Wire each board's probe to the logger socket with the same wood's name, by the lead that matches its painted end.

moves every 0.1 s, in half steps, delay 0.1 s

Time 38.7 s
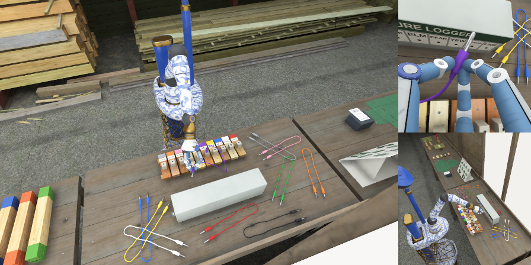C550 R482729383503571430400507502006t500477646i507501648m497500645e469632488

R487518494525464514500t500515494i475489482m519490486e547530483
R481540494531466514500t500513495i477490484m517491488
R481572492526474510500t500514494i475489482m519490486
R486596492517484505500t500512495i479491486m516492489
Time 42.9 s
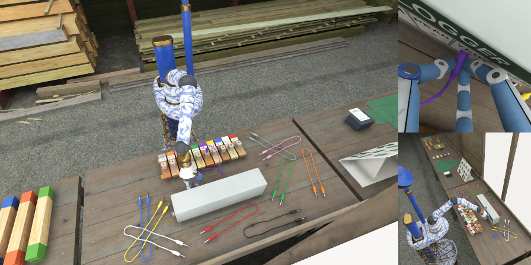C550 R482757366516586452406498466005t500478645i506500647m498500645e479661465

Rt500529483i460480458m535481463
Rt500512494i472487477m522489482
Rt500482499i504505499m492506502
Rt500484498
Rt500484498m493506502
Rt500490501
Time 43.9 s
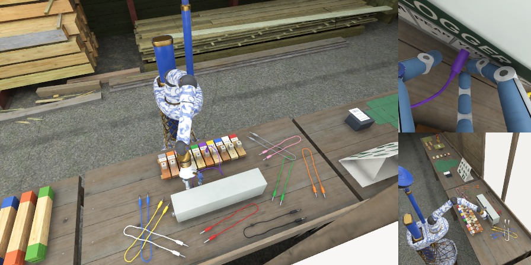C550 R482757367516586452406498466027t500459645i510505647m490506647e479661465

hold
hold
R495476509498500499500
R492456519496502499500
R494462519494504498500
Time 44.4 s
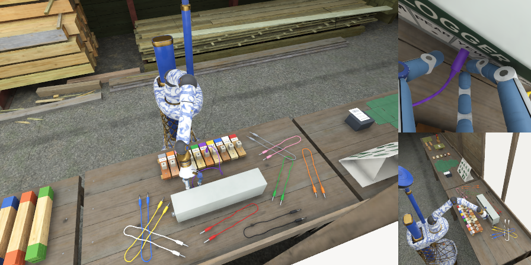C550 R482755367516586452406498466026t500460646i510505647m490506647e479659466

R499480510490506497500
R501490504490506497500
R501490504490506497500
R500488506488506498500
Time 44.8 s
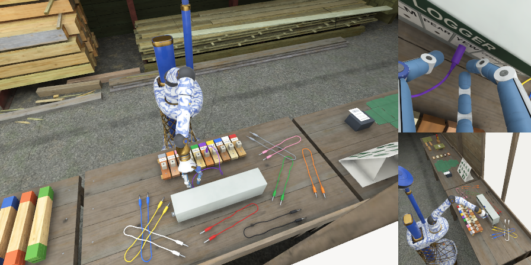C550 R481749370516583446405498470026t500460646i510505647m490506647e477652470

R500488506489506497500
R499488504490506497500
R498500508492506498500
R497520516496506499500e407490484
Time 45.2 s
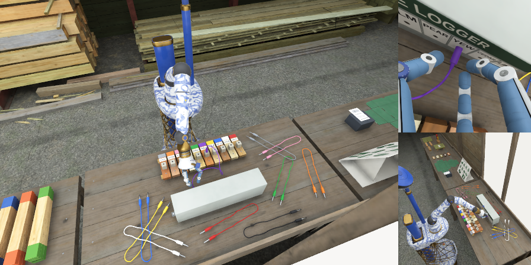C550 R481747371514577438403498474026t500460646i510505647m490506647e471647472

R501498511492506498500e363494482
R509454505480516490500e359494495
R522430511470534481500e403494508
R546430527478544477500e480484517
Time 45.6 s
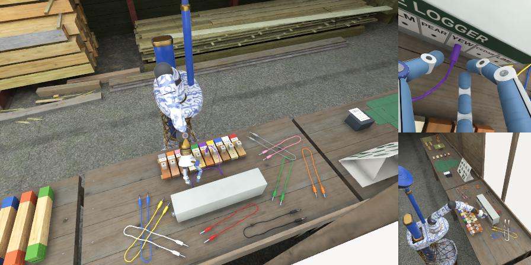C550 R481745373511572431401499483026t500460646i510505647m490506647e447645470

R570444544498546479500e543472523
R585458559515540486500e562472523
R589472565524532490500e558486515
R582482560525524495500e539500501
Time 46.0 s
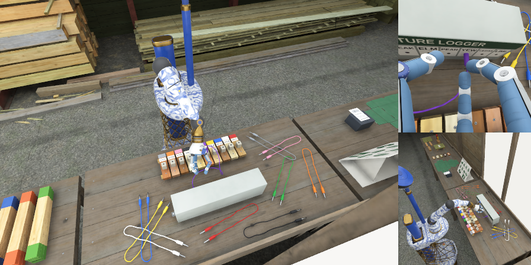C550 R493732382497568427402512515026t500460646i510505647m490506647e450640474

R574490554521516498500e529508494
R556494542515510498500
R539496529509506498500
R523498515
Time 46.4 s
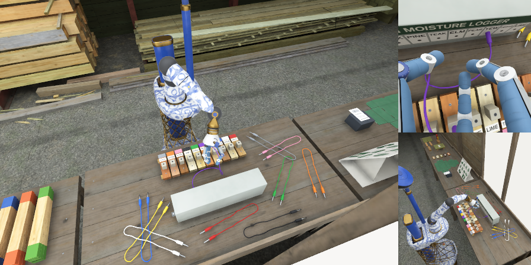C550 R508729394490578439405511530026t500460646i510505647m490506647e457640474

R509500505
hold
hold
hold
B502502500
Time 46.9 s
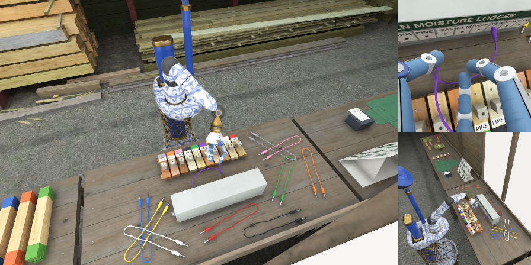C550 R511729396489579440406511531026t500460646i510505647m490506647e459641474

B506509500
B512518500
B518527500
B523535500
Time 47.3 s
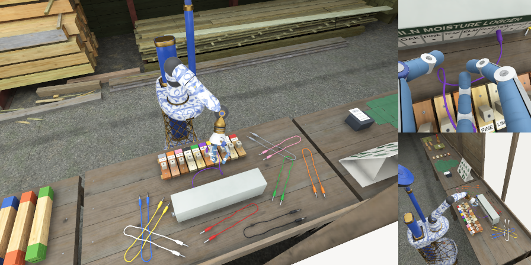C550 R517729394489579440406511531026t500460646i510505647m490506647e463641473

B528541500
B532547501
B534551501
B536553500
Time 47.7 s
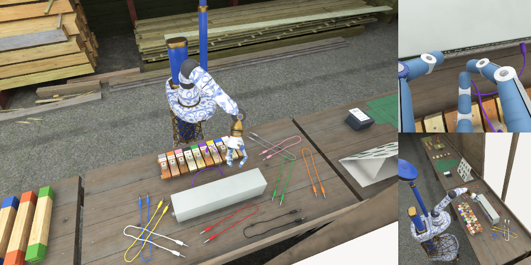C550 R539729388489579440406511531026t500460646i510505647m490506647e484641467

B537554500
B536554500
B535553500
B533549501
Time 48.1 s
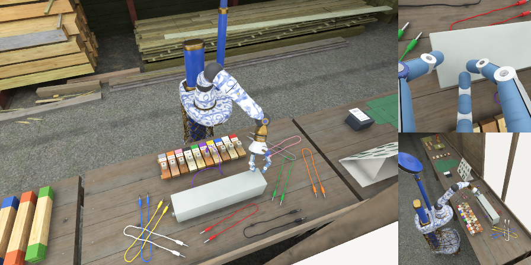C550 R567729380489579440406511531026t500460646i510505647m490506647e511641459

B530544501
B525538500
B520530500
B515522500
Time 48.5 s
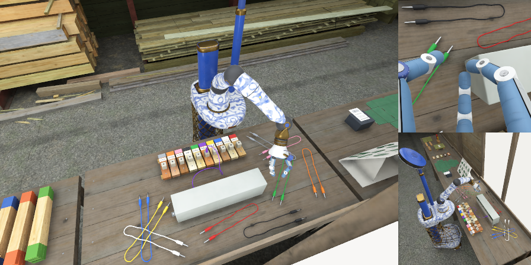C550 R589729374489579440406511531026t500460646i510505647m490506647e534641453

B509514500
hold
R497498503
hold
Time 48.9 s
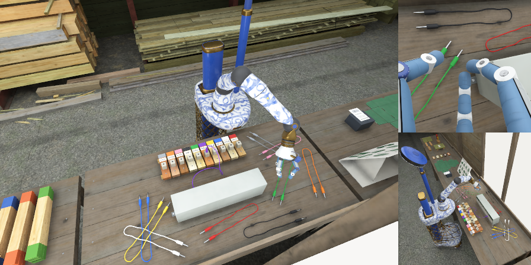C550 R594729372489579440406511531026t500460646i510505647m490506647e542641451

hold
hold
hold
R500504500
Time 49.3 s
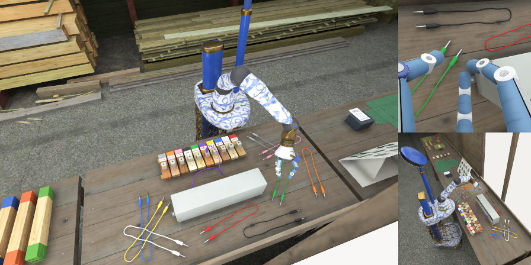C550 R594729372489579440406511531026t500460646i510505647m490506647e542640451

R500526500506504500500
R499554498510508501500
R497584495515510500500
R499602498515510500500
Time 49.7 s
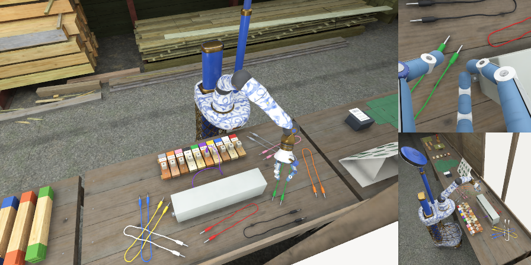C550 R594738372487582445407509535026t500460646i510505647m490506647e543644448

R498596499512508502500
R500580500508504500500e511550470
R499558502e504536478
R499538502
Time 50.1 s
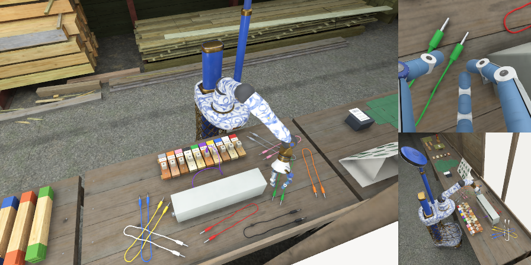C550 R593757372484587453409505540026t500460646i510505647m490506647e547656439

R500518500
hold
hold
hold
hold
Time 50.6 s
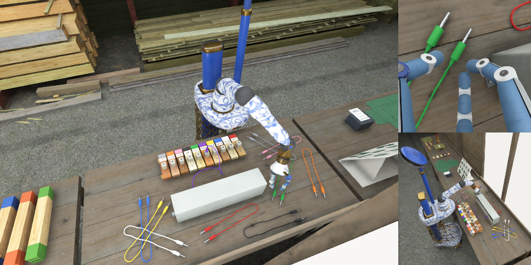C550 R593761372484586452409505540026t500460646i510505647m490506647e548659438

R498518491500506500500t500502500i497499500m502498500
R497536482500512500500t500504500i496498500m504497500
R499538481500510500500t500504500i495498500m504497500
R500532487500506500500t500504501i495497500m505497500
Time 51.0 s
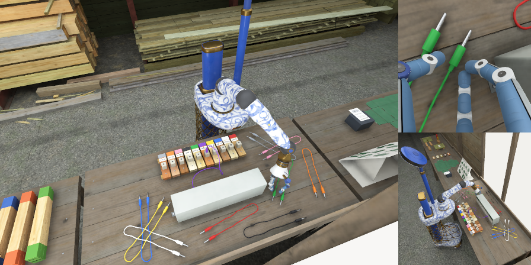C550 R593766369482587454411505545021t500463646i508504647m492504647e549663436

R498524493500504500500t500504501
R499516498t500505500
Rt500506500
Rt500506500
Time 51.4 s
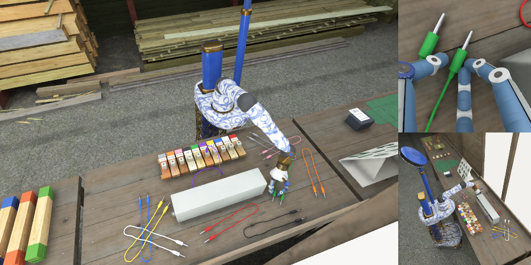C550 R593769368481587454412506547014t500467647i509503649m498501646e551667434

R498510499t500506500
Rt500507499
Rt500508499
hold
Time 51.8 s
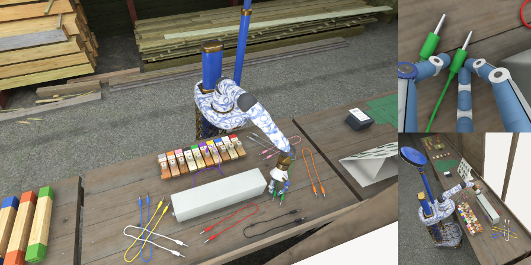C550 R593769368481586453412506547012t500470647i509503649m498501646e551667435

Rt500507500
Rt500507500
Rt500507499
Rt500506498i489496495m504498498
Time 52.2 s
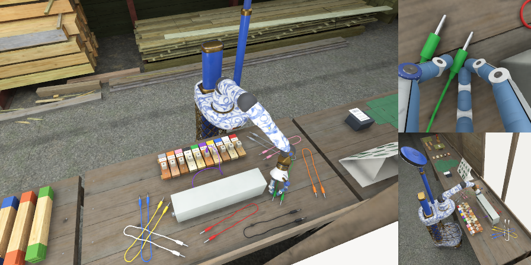C550 R593769368481586453412507547010t500473648i509503649m497501646e551667435

Rt500514494i480491488m513493491
Rt500521490i472486479m521488483
Rt500522489i470485476m524487480
hold
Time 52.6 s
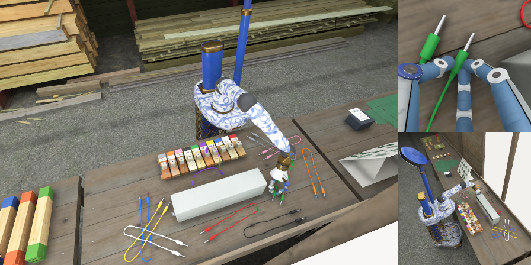C550 R593769368481586453412507547006t500476646i507501648m498500645e551667435

Ri471487477m523488481
hold
hold
R496484507499498502500t500520491
R494454513495496503500
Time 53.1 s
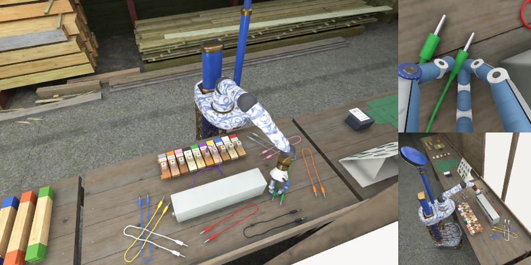C550 R593769368481586453412506547006t500477646i507501648m498500645e551667434

R487420517486490504500t500517492i474488480m520489484e478430531
R478400518482484505500t500514494i478491485m517491488
R469392518480482504500t500515494i476490484m518491487
R464394516481484507500t500517493i474489481m520489485
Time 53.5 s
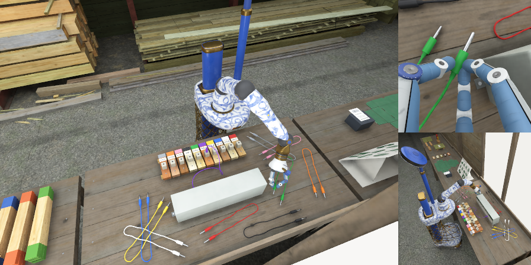C550 R589751371484580442408509538006t500477646i507501648m498500645e547653441

R457398518481484509500t500519491i472487478m522488482
R449402518480482511500t500520490i471487477m523487481
R434414524481478513500e459432580
R420434530482474518500
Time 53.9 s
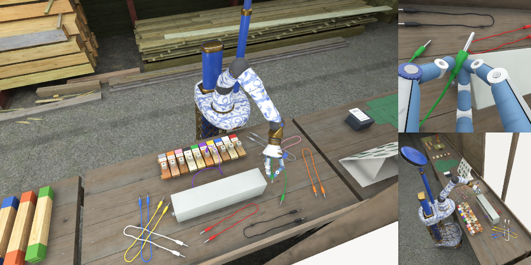C550 R579729375488569428403508523006t500477646i507501648m498500645e540634457

R406462534485472521500t500520491
R398488540491474522500t500517492i474488480m521489484
R394500541501476523500t500514494i478491485m517491488
R394502539510476524500t500515494i476490484m518490487
